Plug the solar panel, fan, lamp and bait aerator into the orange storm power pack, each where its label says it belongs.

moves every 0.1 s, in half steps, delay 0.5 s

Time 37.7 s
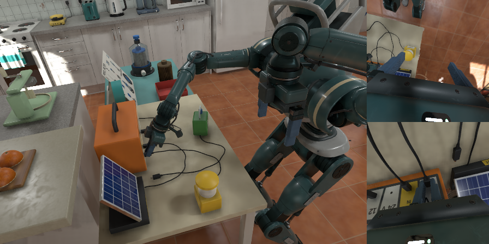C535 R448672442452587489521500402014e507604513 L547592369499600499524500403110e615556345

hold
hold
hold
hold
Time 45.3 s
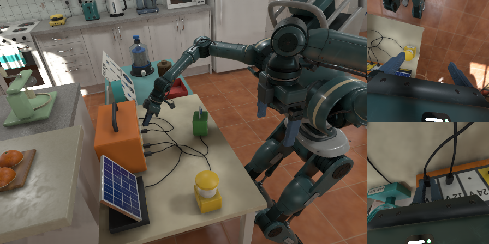C535 R439672496451587489522500403014e517601553 L546592369499600499524500403110e615557345

R479500494
hold
hold
hold
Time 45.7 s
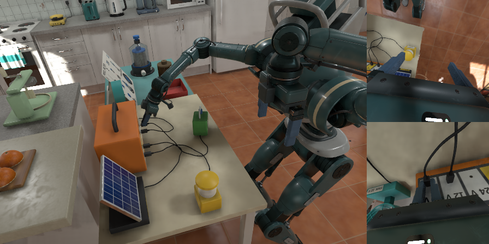C535 R437672496452587490522501402014e516602551 L547592369499600499524500403110e615556345

R492500498
R502500501
R504500499
R504500499
R504500499498500499500
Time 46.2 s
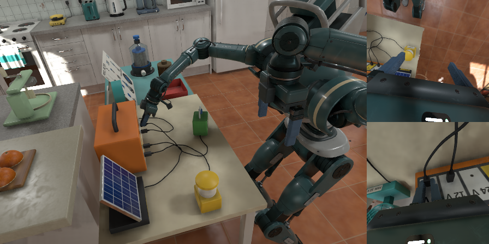C535 R436672496453588490522501402014e515602550 L547592369499600499524500403110e615557345

hold
R500500500500500500500
hold
hold
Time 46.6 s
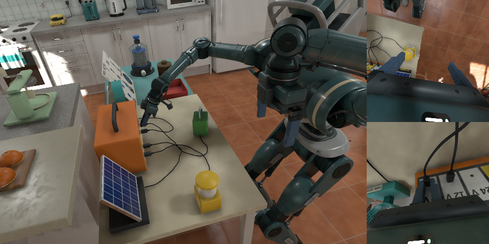C535 R437672496451586489522501402014e515602551 L546592369500600499524500403110e615557345

hold
R502500501500500500514
hold
hold
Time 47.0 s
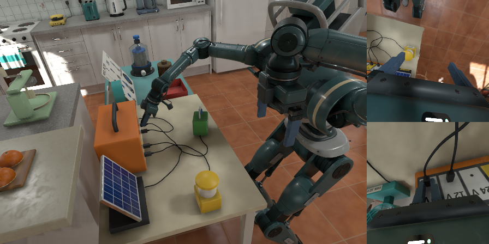C535 R437672496451586489522500402014e516602551 L547592369499600499524500403110e615557345

hold
R500498500
R506490502
R516480502501498498540
R529462506501498498540
